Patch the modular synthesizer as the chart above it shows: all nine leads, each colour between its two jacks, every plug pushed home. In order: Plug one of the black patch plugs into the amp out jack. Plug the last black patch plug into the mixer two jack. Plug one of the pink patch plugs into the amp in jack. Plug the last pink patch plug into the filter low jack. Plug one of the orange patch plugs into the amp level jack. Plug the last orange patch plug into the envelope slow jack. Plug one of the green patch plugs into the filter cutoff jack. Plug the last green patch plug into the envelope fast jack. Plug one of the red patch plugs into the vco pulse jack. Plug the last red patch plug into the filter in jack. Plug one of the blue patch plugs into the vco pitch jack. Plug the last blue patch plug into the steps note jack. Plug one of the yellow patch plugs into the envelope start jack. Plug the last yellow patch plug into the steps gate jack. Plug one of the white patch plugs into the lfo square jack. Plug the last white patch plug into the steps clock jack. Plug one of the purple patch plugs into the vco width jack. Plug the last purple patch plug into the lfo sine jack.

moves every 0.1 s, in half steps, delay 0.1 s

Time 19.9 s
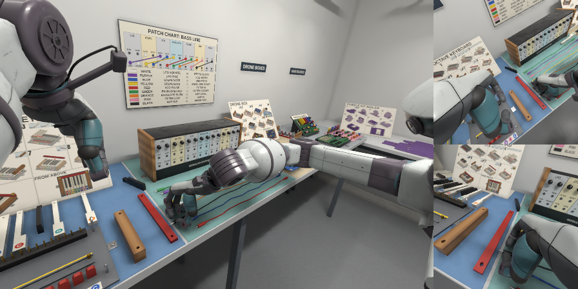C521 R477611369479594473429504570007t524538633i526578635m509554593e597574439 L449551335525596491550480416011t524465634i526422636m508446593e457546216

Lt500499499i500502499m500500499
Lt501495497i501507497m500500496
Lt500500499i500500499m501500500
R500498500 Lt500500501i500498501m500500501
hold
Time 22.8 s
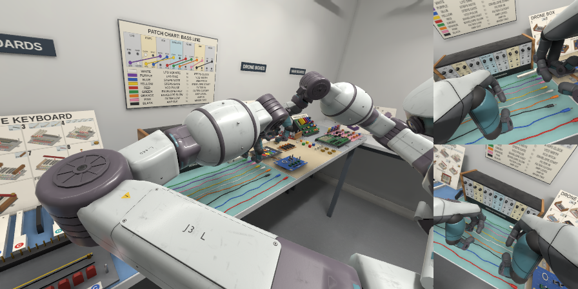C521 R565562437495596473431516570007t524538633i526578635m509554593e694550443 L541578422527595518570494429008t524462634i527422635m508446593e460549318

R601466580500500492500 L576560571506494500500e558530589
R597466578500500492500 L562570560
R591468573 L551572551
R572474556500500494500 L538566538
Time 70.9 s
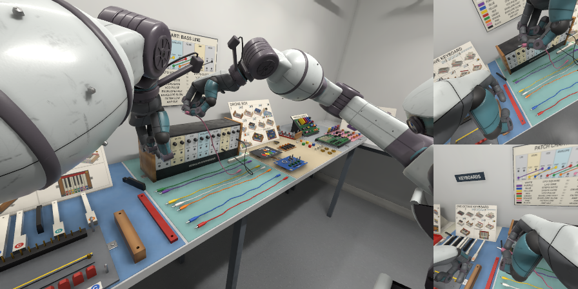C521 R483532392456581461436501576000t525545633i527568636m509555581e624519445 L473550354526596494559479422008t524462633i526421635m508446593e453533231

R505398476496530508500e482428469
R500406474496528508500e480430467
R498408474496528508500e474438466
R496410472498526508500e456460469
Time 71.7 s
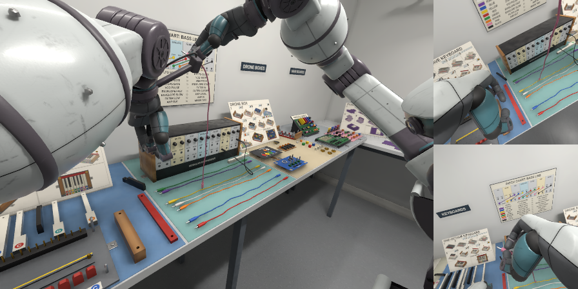C521 R486494385434572480471500596000t525545633i527568636m509555579e616497434 L473550354526596494559479422008t524462633i526421635m508446593e453533231

R553516547
R532514532
R511506509t501509496i502490494m500501499
Rt501508497i502491495
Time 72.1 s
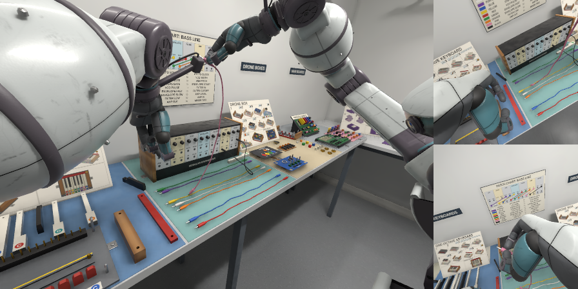C521 R495496393432571481473500596000t525545633i527568636m509555579e623505439 L473550355526596494559479422008t524462633i526421635m508446593e453533231

Rt500504498i501494496
Rt501504498
hold
R502500504i501494497
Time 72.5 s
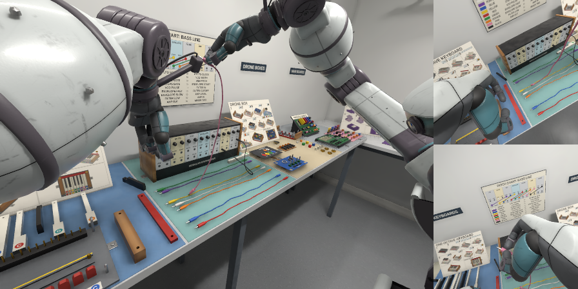C521 R494496392432571481473500596000t525545633i527568636m509556579e623505439 L473550354526596494559479422008t524462633i526421635m508446593e453533231

R502500504
hold
hold
hold
hold
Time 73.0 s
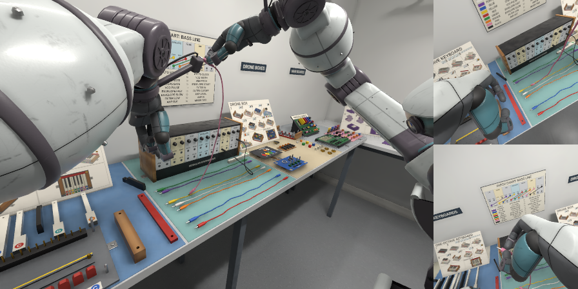C521 R495496392433571481473500596000t525545633i527568636m509556579e623505440 L473550354526596494559479422008t524462633i526421635m508446593e453533231

hold
R523504521
R549508543498500500500
R564520560498502498500t500506498i501494496e574532526
R566534562498506496500t500505498e575530521
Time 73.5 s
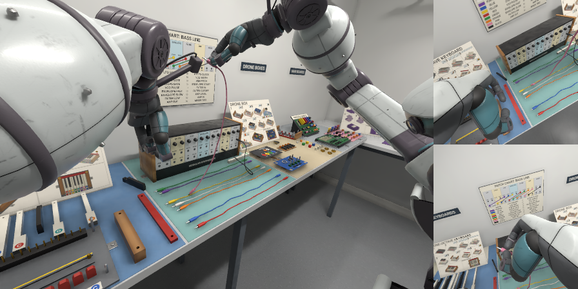C521 R499497396432571481473500596000t525545633i527568636m509556579e628508442 L473550354526596494559479422008t524462633i526421635m508446593e453533231

R562552562500512494500e573532520
R558566563500516494500e569538518
R556572567500518492500t500506498i501493496e569538516
R560574570497518490500t500505498i501494496e565540512
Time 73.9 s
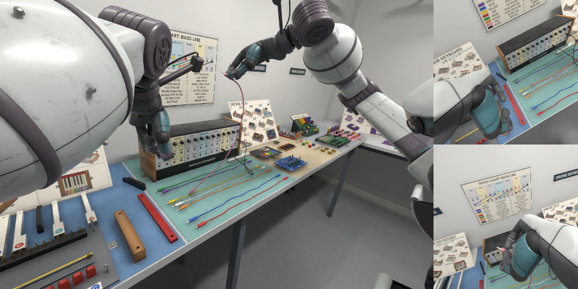C521 R512507410433573485480502598000t525545633i527568636m509556578e644515446 L473550354526596494559480422008t524462633i526421635m508446593e453533231

R565574574497520490500t501506498i502493496e565538508
R565576578497522490500t500505498i501494496e566534504
R567576580499524488500t500506498i501493496
R569578584497526488500t500507497i501492495
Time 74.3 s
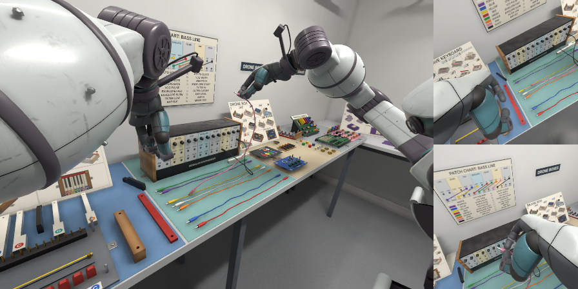C521 R525522425436577493495504600000t525545634i528568636m509556578e658523448 L473550354526596494559479422008t524462633i526421635m508446593e453533231

R569578586497528488500t501508496i502491494e562534498
R569578588495528488500t501509496i502490494e562534496
R569578586495528488500t501508496i502491494e556534495
R563584582495530486500t501509496i502490494e542530495
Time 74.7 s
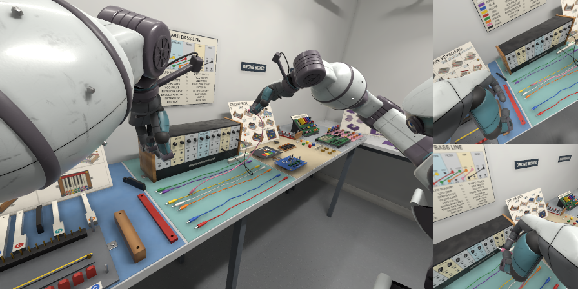C521 R540539444442581503514506599000t525545634i527568636m509556578e672531448 L473550354526596494559479422008t524462633i526421635m508446593e453533231

R545594575493538484500t501508496i502491494
R520602565489544483500t501509496i502490494
R487606545487550483500t501510495i502489493e421518519
R458604527485552483500t501511495e391498519 Le500500500
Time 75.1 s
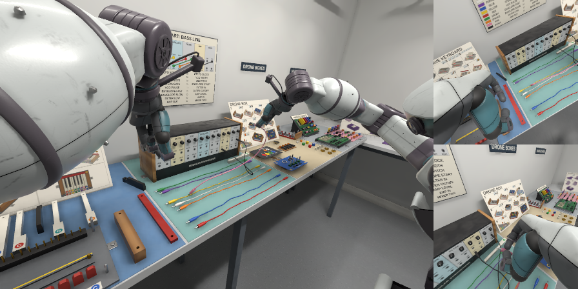C521 R550558460452587511539510591000t525545634i527568636m509556578e675537448 L473550354526596494559480422008t524462633i526421635m508446593e453533231

R437596518485550485500e375472514
R431590518485544487500e378456503 Le500502498
R434566532490532493500e402460498
R443546544494518496500e426482497
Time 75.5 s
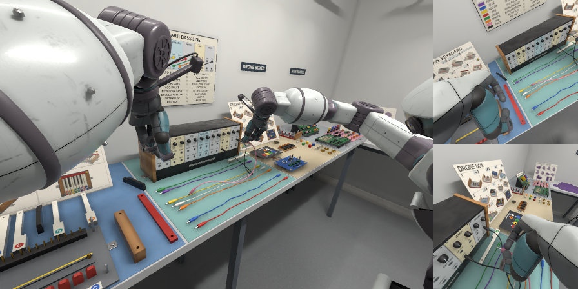C521 R540579465466593515569514571000t525545634i527568636m509556578e652534451 L473550354526596494559479422008t524462633i526421635m508446593e453533231

R455528547e448502499
R464524540e462510500
R478506525
R493502508502500500500
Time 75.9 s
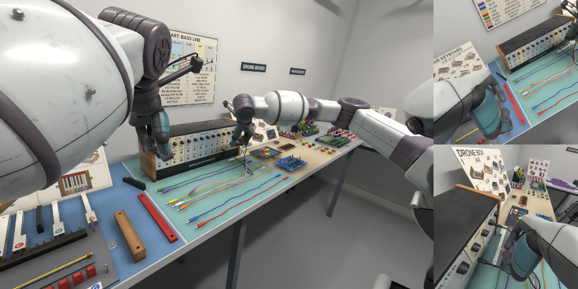C521 R530587474469594515575514565000t525545634i527568636m509556578e640532450 L473550355526596494559479422008t524462633i526421635m508446593e453533231

Rt501509496i502490494
Rt501506498i502493496
Rt500505498i501494496
hold
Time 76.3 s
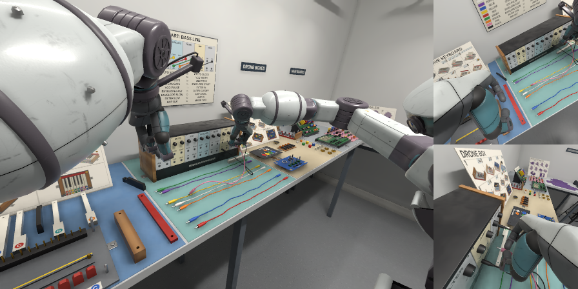C521 R529587475469594516575514565000t525545634i528568636m509556578e639532450 L473550354526596494559479422008t524462633i526421635m508446593e453533231

R498500498
R498500496
hold
hold
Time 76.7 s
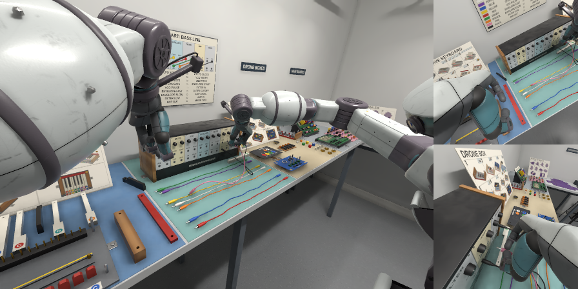C521 R529587475469594516575514565000t525545634i527568636m509556578e639532450 L473550354526596494559479422008t524462633i526421635m508446593e453533231

hold
R495498510498496500500
R489494521496492498500
R487494525496492498500
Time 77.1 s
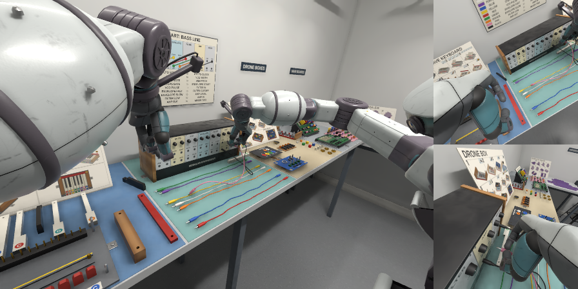C521 R528587476469594515574514566000t525545634i527568636m509556578e639532450 L473550354526596494559479422008t524462633i526421635m508446593e453533231

R487496523496494498500
R489498517
R491498511
R494500506
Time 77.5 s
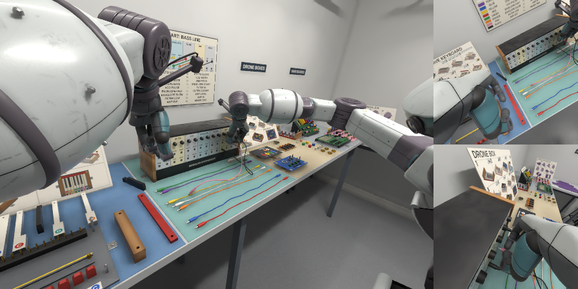C521 R526586480470595511572515568000t525545634i527568636m509556578e637532450 L473550354526596494559479422008t524462633i526421635m508446593e453533231

R496500506
hold
R498498502
hold
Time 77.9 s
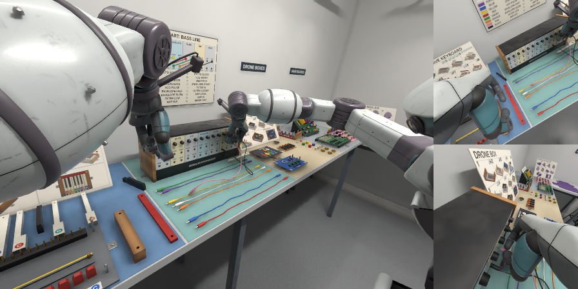C521 R525586481470595511572515568000t524545634i527568636m509556578e636533450 L473550354526596494559479422008t524462633i526421635m508446593e453533231

hold
hold
hold
Rt501506497i502492495m500499501
R498500502t502511495i503488492
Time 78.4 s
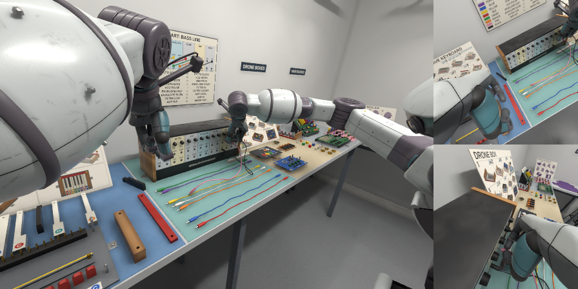C521 R525586481469595511572515568000t524545634i527568636m509556578e636533450 L473550354526596494559479422008t524462633i526421635m508446593e453533231

R496500502t502513494i503486491
R496500502t502515493i502484490
R494500502502500500500t503518491i502482488
R496500502m500501499
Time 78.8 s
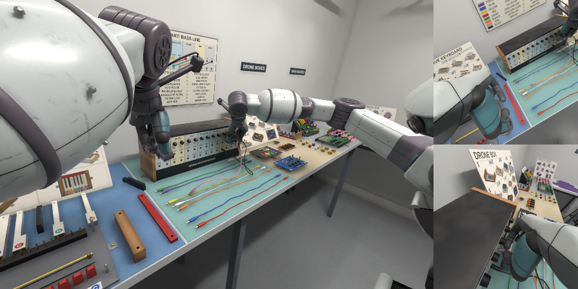C521 R525586482469595511572515568000t524545634i528568636m509555579e636533450 L473550354526596494559479422008t524462633i526421635m508446593e453533231

Rt503515492i503485490
R496500504t504518490i504482488
Rt504521488i504480486
R494500504t505524486i504478484
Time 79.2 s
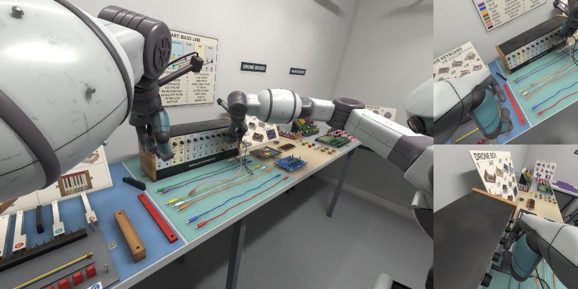C521 R525586482470594512572514568000t524545634i528568636m509556579e635533450 L473550354526596494559479422008t524462633i526421635m508446593e453533231

Rt505526483i505475481
Rt506529481i506473479
R496500504
R494500506
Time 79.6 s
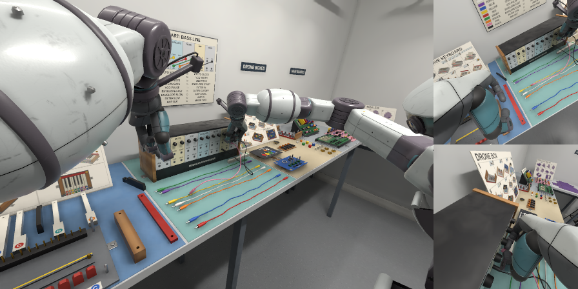C521 R524586483470594512572514568000t524545634i528568635m509556578e635533450 L473550354526596494559479422008t524462633i526421635m508446593e453533231

R493500508
R491500511
R489500513e490492499
R487500515
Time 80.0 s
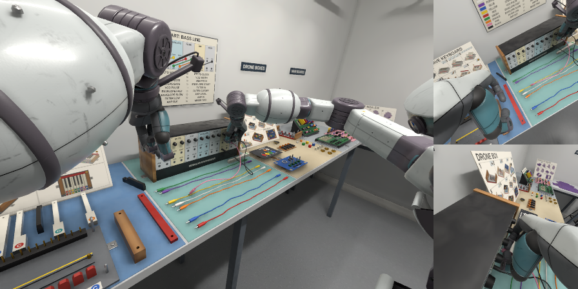C521 R524586483470595512572514568000t523545634i527568636m509556578e634533450 L473550354526596494559480422008t524462633i526421635m508446593e453533231

R489498513
hold
R493498510
hold
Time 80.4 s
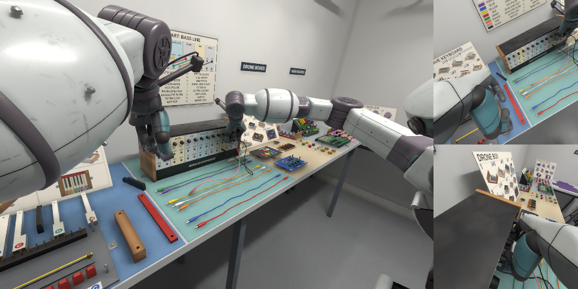C521 R522586484469594513572514568000t522546634i527568637m509556578e633532449 L473550354526596494559480422008t524462633i526421635m508446593e453533231

hold
R496500506t505520488i505480486
R498500504t501506497i501493497
R498500502t500499500i500501500
R498500500
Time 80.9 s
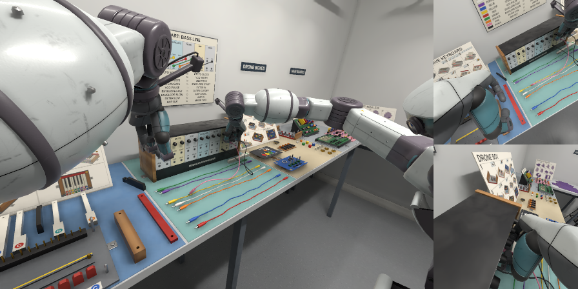C521 R522586484469594513572514568000t522546634i527569637m509556578e633532450 L473550354526596494559479422008t524462633i526421635m508446593e453533231

R500500500t500499500i500501500
R502498500t500498500i500501500
R508480498t500496500i500503499
R519458491t501493500i499509499m500499505
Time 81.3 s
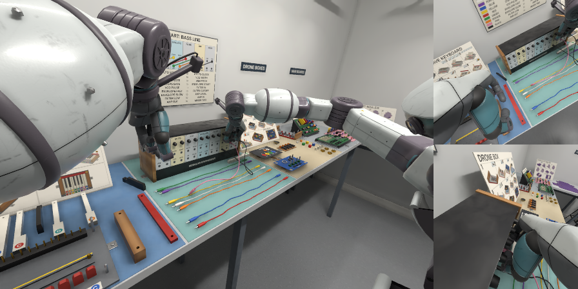C521 R522585484469594513572514568000t522544633i527570637m509556578e633532450 L473550354526596494559479422008t524462633i526421635m508446593e453533231

R542444469500500498500t502493500i499511498m500499507e536470498
R560446440500498498500t502496500i499510499m500500507e556470499
R565456410502492496500t501499500i500502500m500500507e566454494
R556466394504482496500i500498500m500499506e560450490
